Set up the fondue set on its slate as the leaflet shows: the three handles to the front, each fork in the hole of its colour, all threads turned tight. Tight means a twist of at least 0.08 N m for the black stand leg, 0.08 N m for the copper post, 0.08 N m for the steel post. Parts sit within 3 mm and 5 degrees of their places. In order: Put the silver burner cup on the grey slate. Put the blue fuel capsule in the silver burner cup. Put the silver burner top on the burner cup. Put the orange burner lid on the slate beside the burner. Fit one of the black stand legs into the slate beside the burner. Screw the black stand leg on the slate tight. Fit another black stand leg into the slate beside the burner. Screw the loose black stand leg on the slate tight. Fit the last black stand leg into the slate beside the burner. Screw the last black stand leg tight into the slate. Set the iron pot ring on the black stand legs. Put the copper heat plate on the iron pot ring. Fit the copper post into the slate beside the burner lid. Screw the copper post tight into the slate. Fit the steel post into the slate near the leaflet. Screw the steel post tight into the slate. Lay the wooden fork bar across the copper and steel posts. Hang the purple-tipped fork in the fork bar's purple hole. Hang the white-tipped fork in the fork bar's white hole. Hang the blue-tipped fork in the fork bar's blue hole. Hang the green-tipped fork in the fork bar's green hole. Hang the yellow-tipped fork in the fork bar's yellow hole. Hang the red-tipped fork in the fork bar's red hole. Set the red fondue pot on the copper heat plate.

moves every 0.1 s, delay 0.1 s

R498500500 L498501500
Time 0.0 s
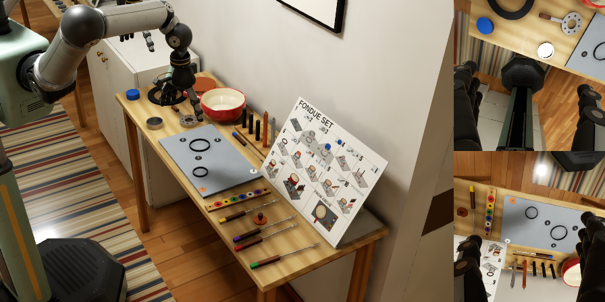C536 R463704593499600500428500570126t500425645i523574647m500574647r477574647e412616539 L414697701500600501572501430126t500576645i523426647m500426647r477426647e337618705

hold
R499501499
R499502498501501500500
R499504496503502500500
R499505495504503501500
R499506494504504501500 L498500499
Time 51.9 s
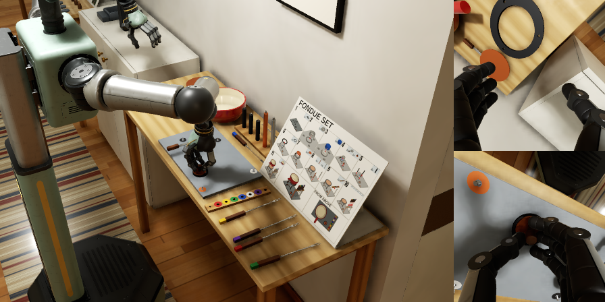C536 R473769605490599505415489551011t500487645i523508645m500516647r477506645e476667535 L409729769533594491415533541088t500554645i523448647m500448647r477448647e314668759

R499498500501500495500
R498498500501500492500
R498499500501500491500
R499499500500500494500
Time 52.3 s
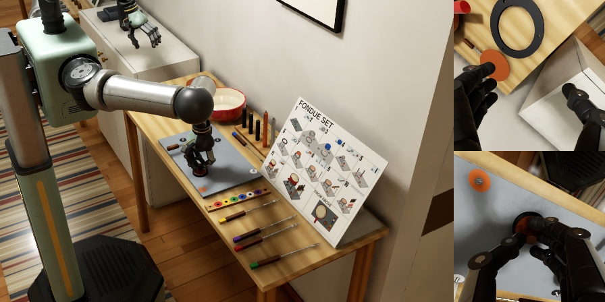C536 R473768605496600505414494551011t500487645i523508645m500516647r477506645e476667534 L409729769533594491415533541088t500554645i523448647m500448647r477448647e314668759

hold
R500501500
hold
R499501499
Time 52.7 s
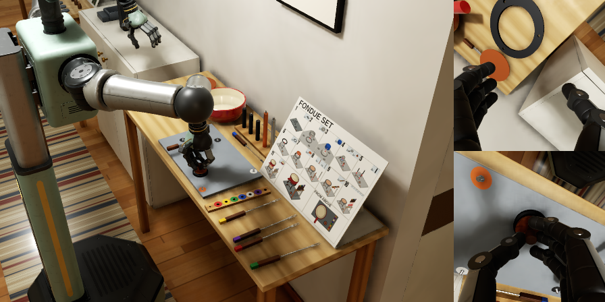C536 R473768605502600505414499551011t500487645i523508645m500516647r477506645e476667535 L409729769533594491415533541088t500554645i523448647m500448647r477448647e315668759

hold
R499501498
R498501498
hold
hold
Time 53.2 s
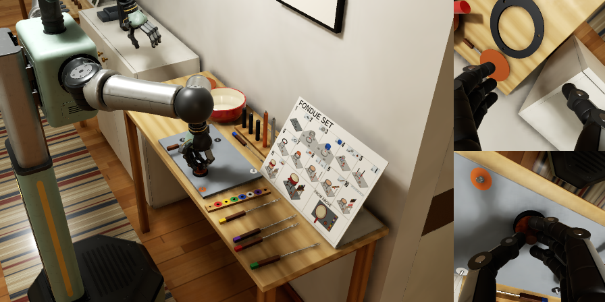C536 R473768605502600505414499551011t500487645i523508645m500516647r477506645e476667534 L409729769533594491415533541088t500554645i523448647m500448647r477448647e314668759

hold
R500502500500500499500
hold
R500502501500500499500
R500502500
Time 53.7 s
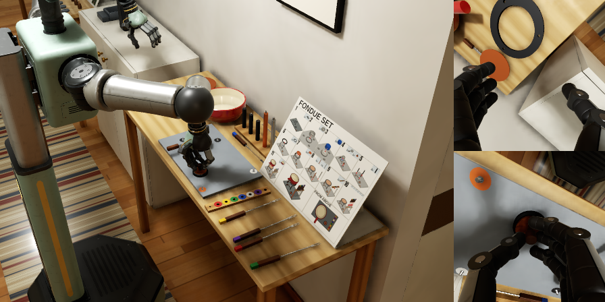C536 R473768605502600505414499551011t500487645i523508645m500516647r477506645e476667535 L409729769533594491415533541088t500554645i523448647m500448647r477448647e314668759

R500503499
R499504499
R499505499
R500506499
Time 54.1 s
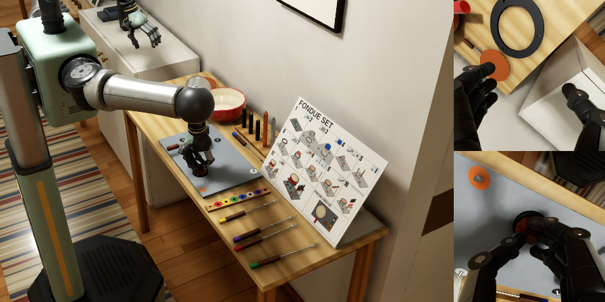C536 R473769605503600505414500551011t500487645i523508645m500516647r477506645e477668535 L409729769533594491415533541088t500554645i523448647m500448647r477448647e314668759

R500506499
R499505500
R499500499
R500500499
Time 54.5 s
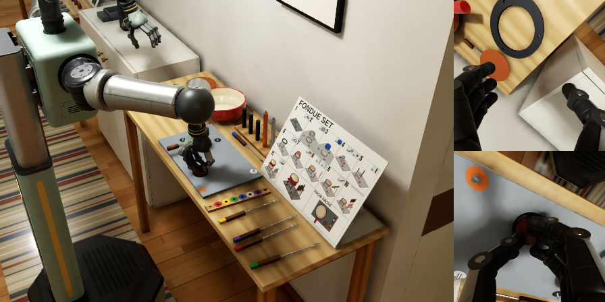C536 R473770605503600505414500551010t500487645i523508645m500515647r477506645e477668536 L409729769533594491415533541088t500554645i523448647m500448647r477448647e315667759

hold
hold
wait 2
Rt500504498m500494498
R499500499t500501500m500499500
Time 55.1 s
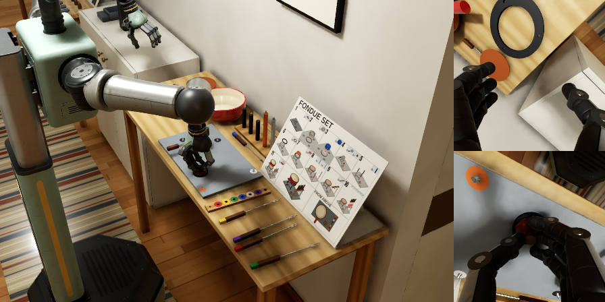C536 R473770605503600505414500551011t500487645i523508645m500515647r477506645e477668535 L409729769533594491415533541088t500554645i523448647m500448647r477448647e315668759

Rt500499500i500501500m500501500r500501500
hold
Rt500499500i500502500m500501500r500502500
R500500500t500499500i500502500r500502500
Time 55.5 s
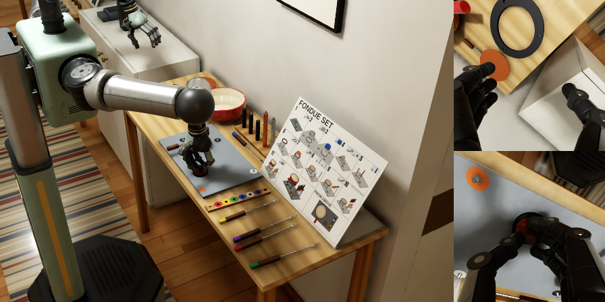C536 R473770605503600505414500551014t500485646i523509645m500517647r477507645e477668535 L409729769533594491415533541088t500554645i523448647m500448647r477448647e314668759

R499494500t500495499i500505500m500504499r500505500
R499488499t500492499i500510501m500507499r500511501
R499486498i500510502r500512502
R499487499m500504500
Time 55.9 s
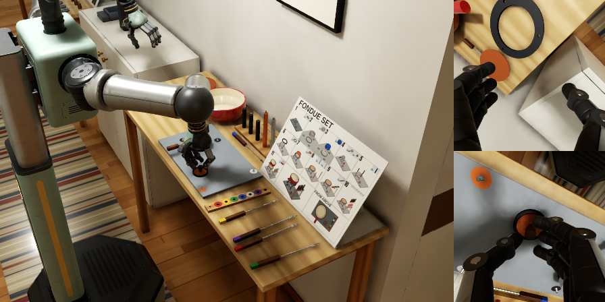C536 R473766605503600505414500551023t500481645i523515645m500521646r477514645e476667535 L409729769533594491415533541088t500554645i523448647m500448647r477448647e314668759

R500493499i500504501m500500501
Ri500502500m500498500r500503500
Ri500502500m500498500
R499501500
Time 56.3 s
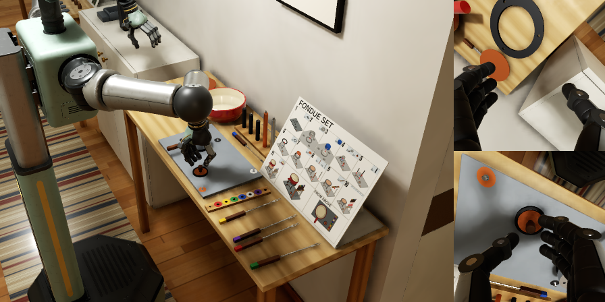C536 R473764605503600505414500551028t500477645i523520646m500523647r477520647e476666534 L409729769533594491415533541088t500554645i523448647m500448647r477448647e314668759

hold
Rt500492503i500511503m500507502r500511503
Rt500475506i500537504m500524505r500538503
Rt500461504i500564493m500540503r500565493
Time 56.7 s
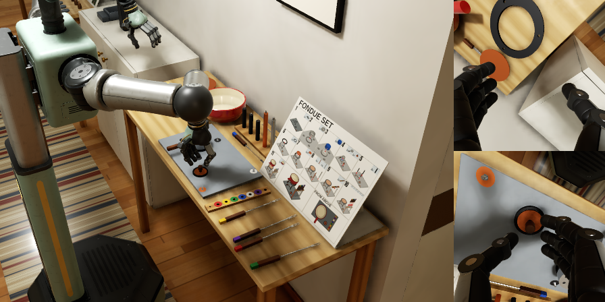C536 R473764605503600505414500551033t500474646i523526648m500525648r477527648e476666534 L409729769533594491415533541088t500554645i523448647m500448647r477448647e315668759

Rt500457499i500568481m500541499r500568481
Rm500532495r500546480
Rt500481495
Rt500487496i500510492r500509492
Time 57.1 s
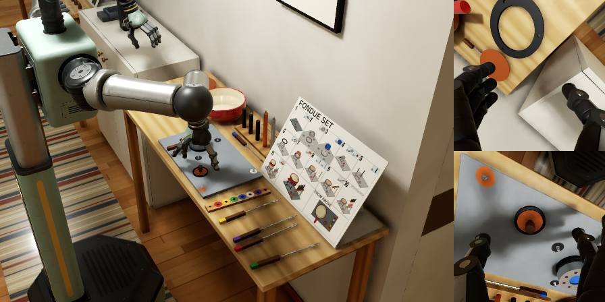C536 R473764605503600505414500551113t500435649i523593637m500566649r477593637e476666534 L409729769533594491415533541088t500554645i523448647m500448647r477448647e315668759

Rt500492497
R500500500t500498498m500499499
R502499504500499500500t500505499i500501499m500495500
R505498510500498499500t500508500m500492500r500501500
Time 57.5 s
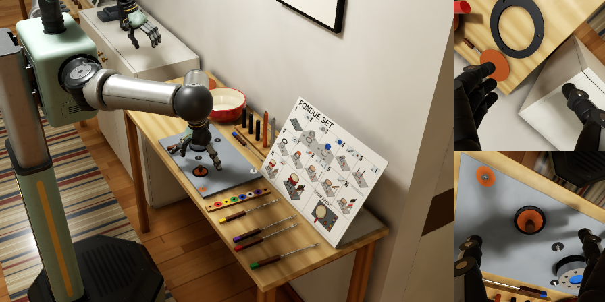C536 R473763606503600505414500551126t500425645i523602629m500573647r477602629e476666534 L409729769533594491415533541088t500554645i523448647m500448647r477448647e314668759

R508496515500497499500t500510500m500490500
R510495518500495500500t500511500m500489500
R512494522500491500500m500489500
R513493524499487500500t500507500m500489500e509489527
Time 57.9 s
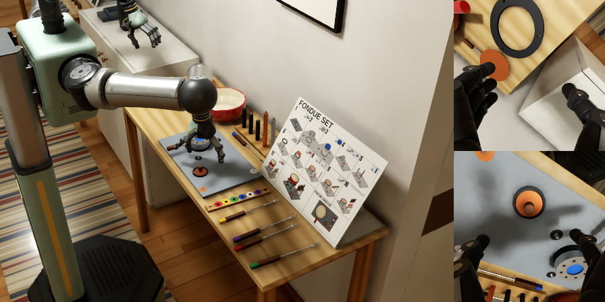C536 R476762612503600505411500547109t500436646i523603629m500562647r477603629e478664540 L409729769533594491415533541088t500554645i523448647m500448647r477448647e315668759

R513493526499484499500t500506500m500489500e508486529
R513493526499482499500t500506499m500489500
R514493525499481499500t500507499m500488500
R515492526499481499500t500507499m500488500
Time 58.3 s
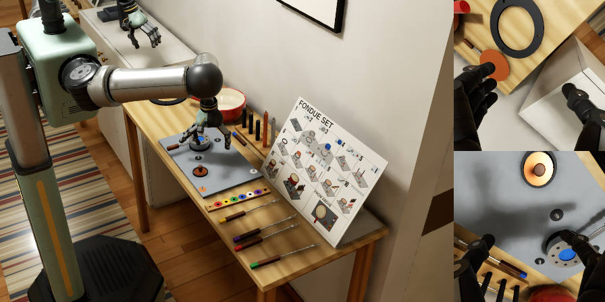C536 R482758623503600504403501525088t500443646i523603629m500549647r477603629e482659552 L409729769532594491415533541088t500554645i523448647m500448647r477448647e314668759

R514492526499481500500t500508500m500488500
R514492525499481500500t500509500m500488500
R514493525499481499500t500509500m500488500
R513493525499482499500t500509500m500488500
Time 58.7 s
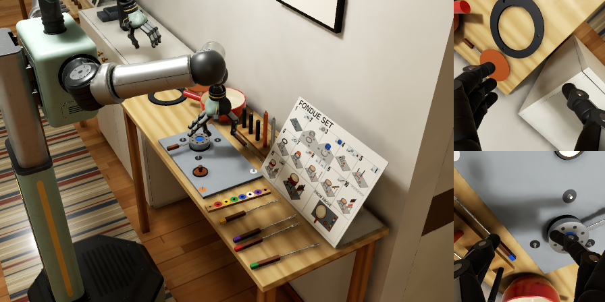C536 R489754636502600503400502493064t500452645i523603629m500534647r477603629e483656564 L409729769533594491415533541088t500554645i523448647m500448647r477448647e314668759

R514493526500482500500t500509500m500495500
R514493525500481500500t500510500m500495500
R514493525499481499500t500511500m500497500e497491531
R514492525499481499500t500512500m500497500e495489533
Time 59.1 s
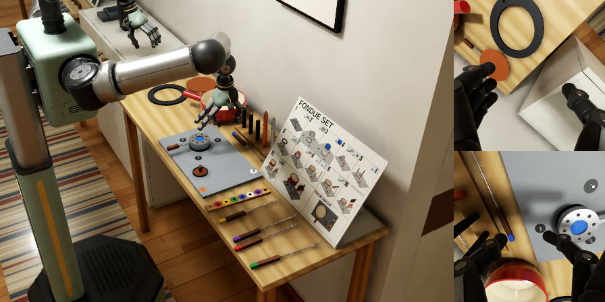C536 R496751648501600502406502465045t500462645i523603629m500525647r477603629e483654576 L409729769533594491415533541088t500554645i523448647m500448647r477448647e314668759

R514493525499482500500t500512500
R514493525500482500500t500502499i500499501m500494498
R514493526500481500500t500501500i500500501m500499500
R514492525500482500500t500503500
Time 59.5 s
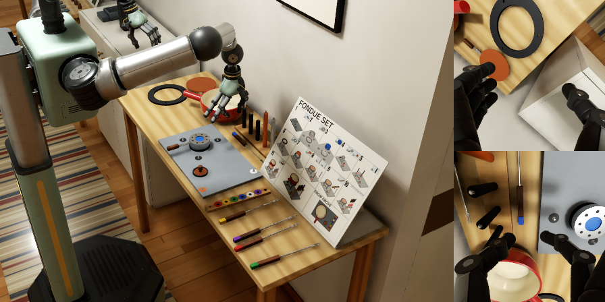C536 R502748660500600501420501440032t500472645i523602629m500521646r477603629e481651590 L409729769533594491415533541088t500554645i523448647m500448647r477448647e314668759

R514492524500484500500t500503500m500499500
R513493524500487499500t500506499i500498502m500493498r500498502
R512494522500491499500t500502500i500501499m500501500r500499500
R510495519500494500500t500502500
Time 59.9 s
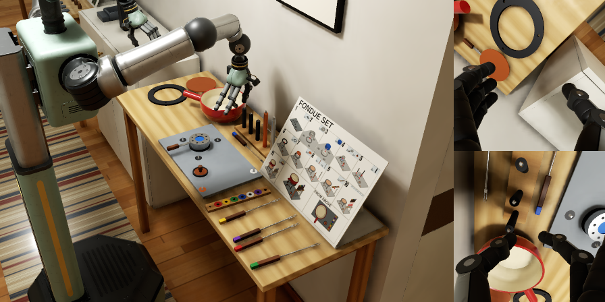C536 R507745670500600501434500425028t500474645i523601630m500520646r477602629e477650604 L409729769533594491415533541088t500554645i523448647m500448647r477448647e314668759

R509499515500496500500r500501498
R506503511r500504496
R503507505r500504496
R501508501
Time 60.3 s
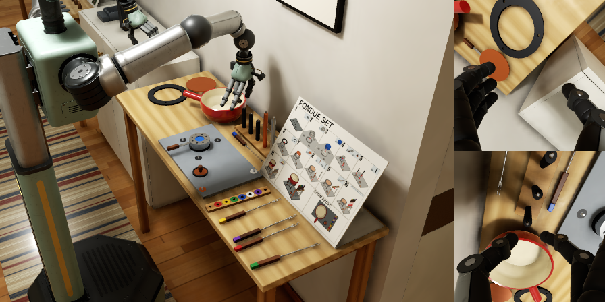C536 R511744678500600500439500421028t500476645i523601630m500522646r477599633e473652614 L409729769533594491415533541088t500554645i523448647m500448647r477448647e314668759

R500506499
hold
hold
R500513497r500504496
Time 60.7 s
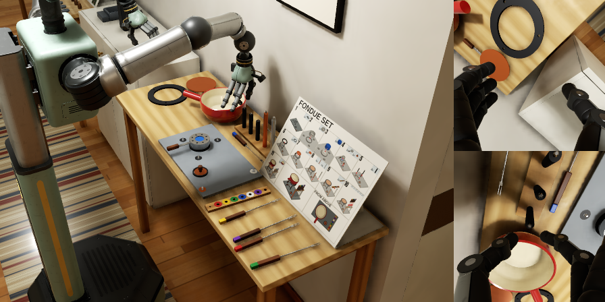C536 R512746678500600500439500421029t500476645i523601630m500522646r477598633e473654616 L409729769533594491415533541088t500554645i523448647m500448647r477448647e314668759

R500525496
R500527497
R500522498
R499512498r500504496
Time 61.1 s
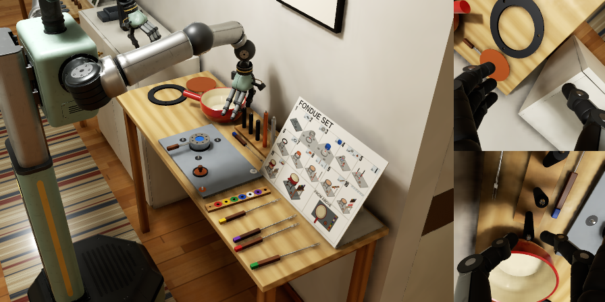C536 R512755678500600500439500421029t500476645i523601630m500522646r477598633e474658616 L409729769533594491415533541088t500554645i523448647m500448647r477448647e314668759

hold
R499500498r500506494
hold
hold
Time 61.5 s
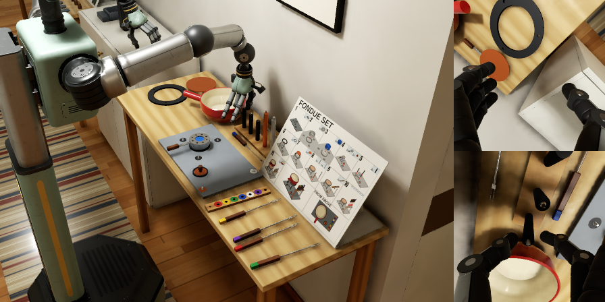C536 R512757677500600500439500421029t500476645i523601630m500522646r477599633e474660616 L409729769533594491415533541088t500554645i523448647m500448647r477448647e314668759

Rr500504496
Rt500503500m500497500
Rt500505500m500495500
hold
Rt500505500m500495500
Rt500505500m500495500r500504496
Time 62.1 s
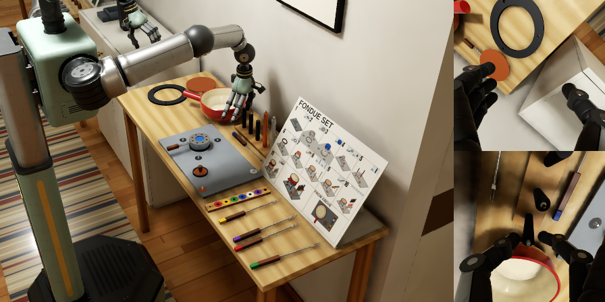C536 R512757677500600500439500421023t500478645i523601630m500519646r477598633e474660616 L409729769533594491415533541088t500554645i523448647m500448647r477448647e314668759

Rt500505500m500495500
Rt500505500m500495500
Rt500501500m500499500
Rt500504498i500500499m500493497r500503497
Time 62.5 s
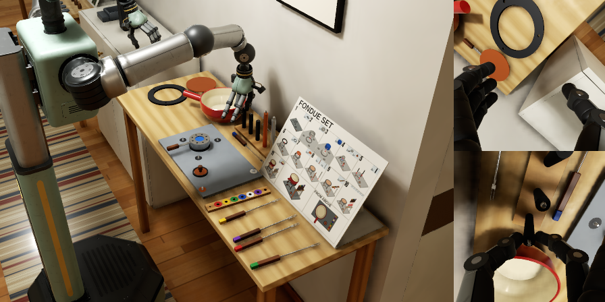C536 R512757677500600500439500421013t500483645i523601630m500514647r477598633e474660616 L409729769533594491415533541088t500554645i523448647m500448647r477448647e314668759

Rt500508496i500497502m500486493r500501500
Rt500511495i500494505m500482492r500497502
Ri500494505r500495504
R499496499t500511496i500495504r500494505
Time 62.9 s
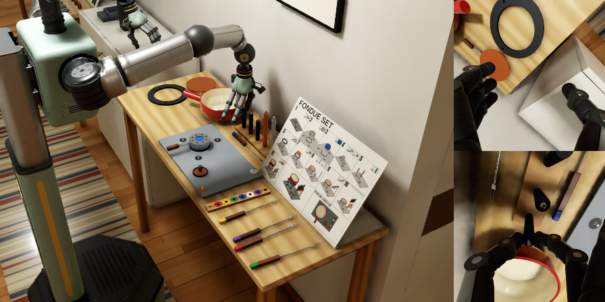C536 R512757677500600500439500421011t500484644i523596635m500513646r477597634e474660616 L409729769533594491415533541088t500554645i523448647m500448647r477448647e314668759

R499488499r500493505
R496483496500498500500i500497502
R491483491500495500500
R487488487500484500500i500498501r500496502
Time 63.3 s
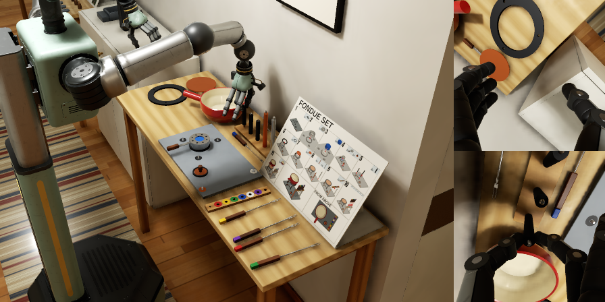C536 R512754677500600500439500421011t500485644i523591638m500513646r477591639e474657615 L409729769533594491415533541088t500554645i523448647m500448647r477448647e314668759

R484494483500466500500
R482497481500453500500i500497502r500496502e503484482
R481498482500448500500i500496502r500495503e503487482
R482499483500447500500e503491484
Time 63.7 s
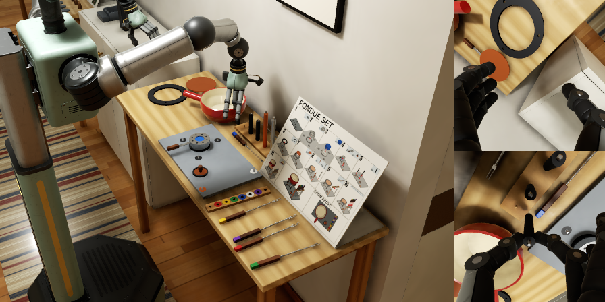C536 R505749671500600500481500402011t500485644i523588640m500513646r477585642e476650606 L409729769533594491415533541088t500554645i523448647m500448647r477448647e314668759

R482499483499446500500e501490486
R482498483500446500500i500497502e501490485
R482498483500445500500i500496502e501491484
R482499482500446500500e501493484
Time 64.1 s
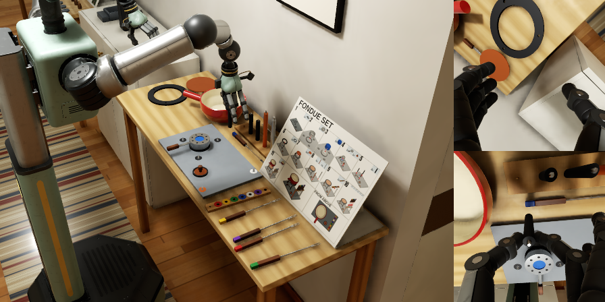C536 R497748664500600500557500418011t500485644i523584642m500513646r477582644e477645598 L409729769533594491415533541088t500554645i523448647m500448647r477448647e314668759

R482499482500449500500i500499500e499490486
R482502483500458501500i500499500
R484507485500475501500i500498501
R489509489500489500500
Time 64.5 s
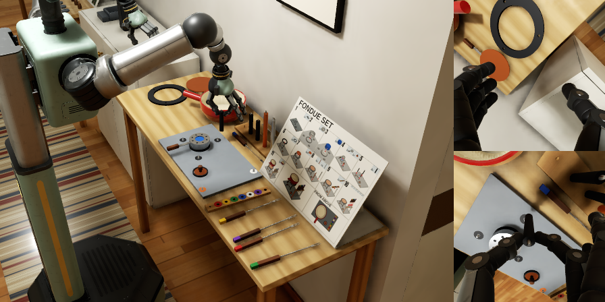C536 R490748657499600500598501478011t500485644i523581644m500513646r477581644e477641591 L409729769533594491415533541088t500554645i523448647m500448647r477448647e314668759

R495505494
hold
hold
R499500499
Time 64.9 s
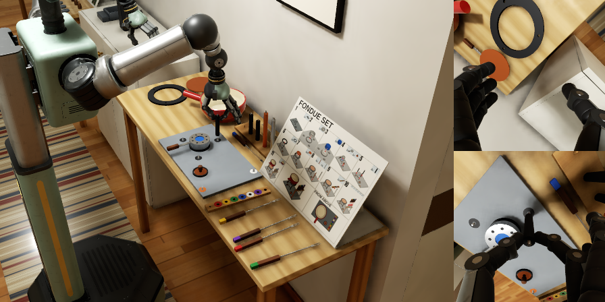C536 R487751654499600500599501488011t500485644i523579645m500513646r477581644e478641589 L409729769533594491415533541088t500554645i523448647m500448647r477448647e314668759

R499501499
R499504499
R499506499
R499506499499500499500
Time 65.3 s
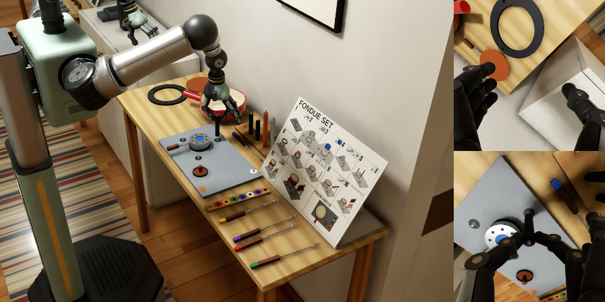C536 R487752654499600500599501488011t500485644i523579645m500513646r477581644e478642589 L409729769533594491415533541088t500554645i523448647m500448647r477448647e314668759

R500506499
R499506499
R499506498
R500506498
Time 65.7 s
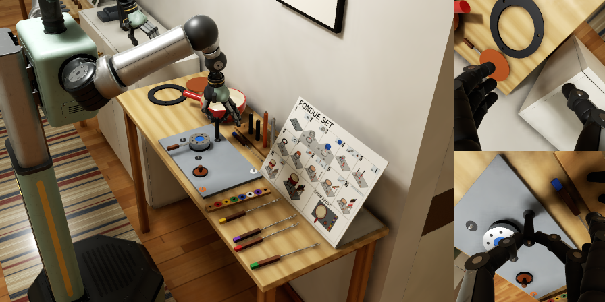C536 R487754654500600499599500488011t500485644i523579645m500513646r477581644e478643591 L409729769533594491415533541088t500554645i523448647m500448647r477448647e314668759

R500506498
R499505499
R499500499
hold
hold
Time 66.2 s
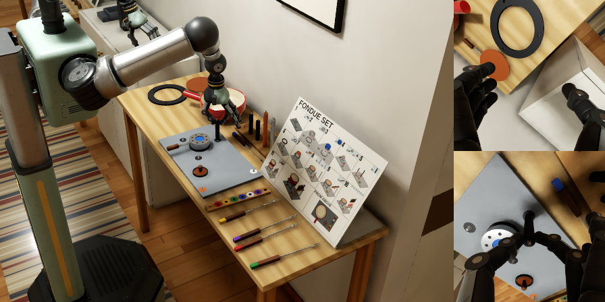C536 R487755654500600499599500488011t500485644i523579645m500513646r477581644e478644591 L409729769533594491415533541088t500554645i523448647m500448647r477448647e314668759

hold
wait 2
R500500498501502500500
R500500498501511500500
R500501498500523500500
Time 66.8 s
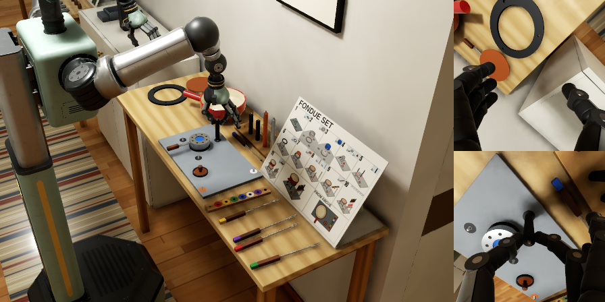C536 R487755654500600500599500485011t500485644i523579645m500513646r477581644e479644591 L409729769533594491415533541088t500554645i523448647m500448647r477448647e314668759

R499501498500539500500
R499501498500551500500
R499501498501556500500
R499501498501557500500
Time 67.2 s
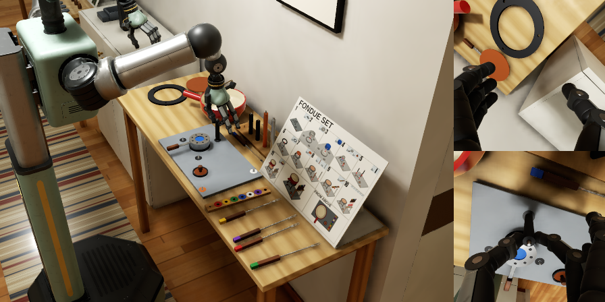C536 R486756654500600499571499430010t500485644i523579645m500513646r477581644e480648589 L409729769533594491415533541088t500554645i523448647m500448647r477448647e314668759

R499501498500557500500e503510499
R499501498500558500500
R499501498500558500500
R499501498500558500500t500510496i500499500m500485494
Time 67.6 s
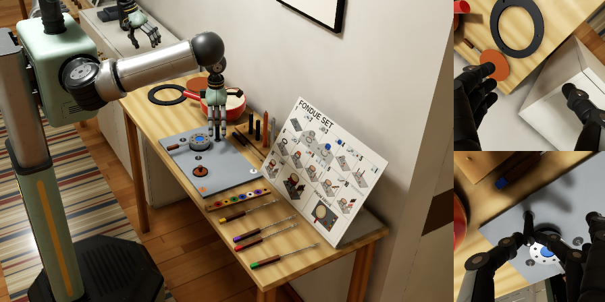C536 R486756654500600499493499400010t500484645i523579645m500513646r477581644e482653587 L409729769533594491415533541088t500554645i523448647m500448647r477448647e314668759

R499501498500557500500e502507500
R499501498501557500500e499497502
R499501498501558500500
R499501498500558500500m500486494e500501502
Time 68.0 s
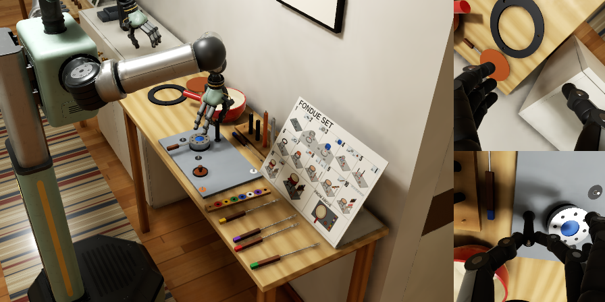C536 R486755654500600500420500440011t500484645i523578645m500512646r477581644e483656586 L409729769533594491415533541088t500554645i523448647m500448647r477448647e314668759

R499501498500558500500t500510496e499498504
R499501498500558500500m500487494e499498503
R499501498500557500500e499497502
R499501498500557500500
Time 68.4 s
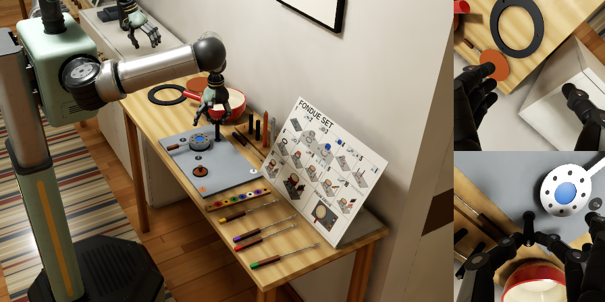C536 R486756655500600499403500523011t500484645i523578645m500512646r477581644e483657586 L409729769533594491415533541088t500554645i523448647m500448647r477448647e314668759

R499501498500557500500e500500502
R499501498501557500500e499498502
R499501498501557500500t500511496m500485494e499498502
R499501498500557500500m500483493e499497502
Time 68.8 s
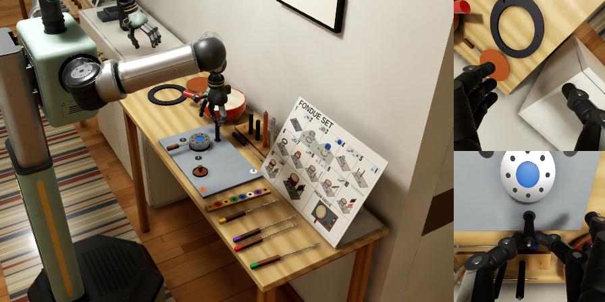C536 R487756655500600499454501589011t500485644i523578645m500513646r477581644e483657587 L409729769532594491415533541088t500554645i523448647m500448647r477448647e314668759

R499501498500558500500t500511495
R499501499501557500500e500500501
R499501498501558500500t500510496m500483493e500499500
R499501498500556500500
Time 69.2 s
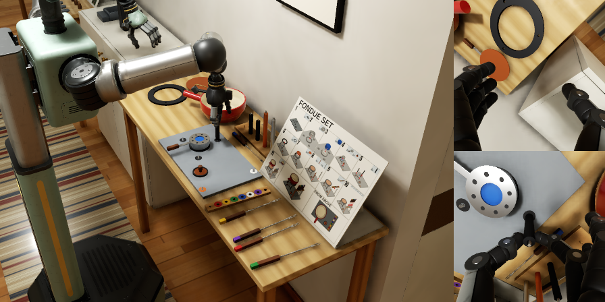C536 R487756654500600499537500593010t500485644i523578645m500513646r477581644e483657586 L409729769533594491415533541088t500554645i523448647m500448647r477448647e314668759

R499501499500544500500
R500501499500531500500e501504499
R500501498500517500500
hold
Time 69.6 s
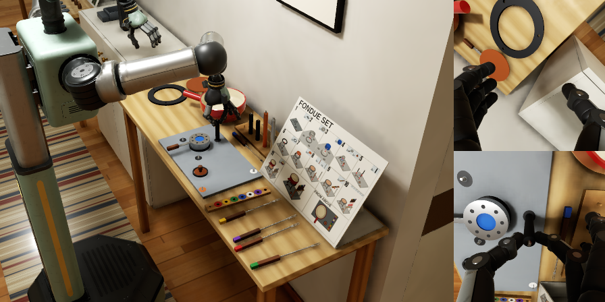C536 R487756654500600499583501556010t500485644i523578645m500513646r477581644e484660586 L409729769533594491415533541088t500554645i523448647m500448647r477448647e314668759

hold
Rt500507497m500488495
R499500499500498500500t500503499m500496498
R500500499501489500500t500499500m500501500
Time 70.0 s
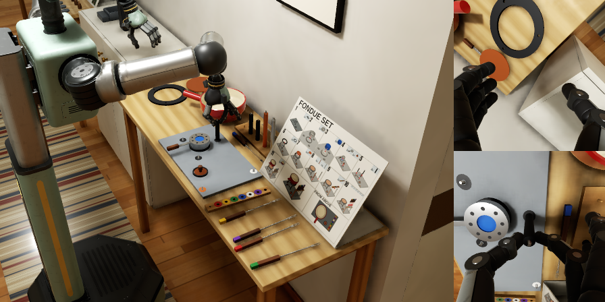C536 R487756654500600499583501555011t500485644i523578645m500513646r477581644e484660586 L409729769533594491415533541088t500554645i523448647m500448647r477448647e314668759

R500500499501477501500
R500500499500461501500t500499500e497489505
R499501499500448500500t500499500m500501500
R499500499500443500500t500497500m500502500
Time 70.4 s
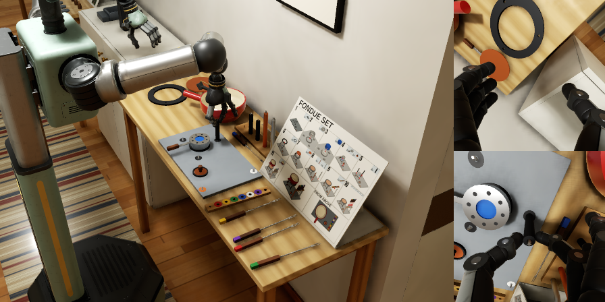C536 R487756654499600499552501586014t500483645i523578645m500515646r477581644e484658586 L409729769533594491415533541088t500554645i523448647m500448647r477448647e314668759

R499500499500441500500m500503500e496487505
R499500499501441500500t500499500m500502500
R499501498501441500500i500509495r500508495
R499501498500442500500t500499500i500516491m500501500r500512493e494485507
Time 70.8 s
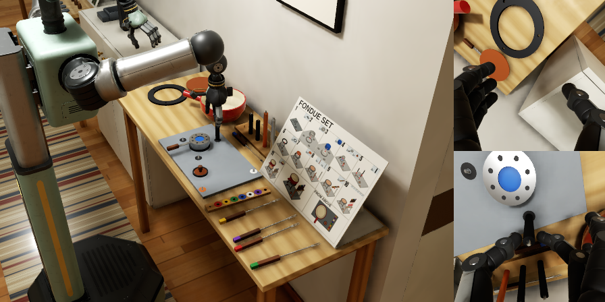C536 R486755655499600500467500595019t500481645i523578645m500517647r477581644e482653588 L409729769533594491415533541088t500554645i523448647m500448647r477448647e314668759

R499501499500441500500i500517490r500512492
R500500499500441500500i500516490r500511492
R500500498500441500500i500510492e494486507
R500501498500442500500i500507494r500506495e496491504
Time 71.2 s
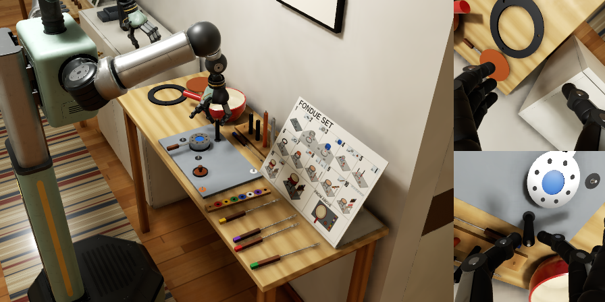C536 R486756654499600499406500535020t500480645i523597634m500518647r477593637e480647590 L409729769533594491415533541088t500554645i523448647m500448647r477448647e314668759

R499501498501442500500
R499501498501441500500i500503498e500500500
R500500498500441500500
R500501498500441500500r500505496e500501501
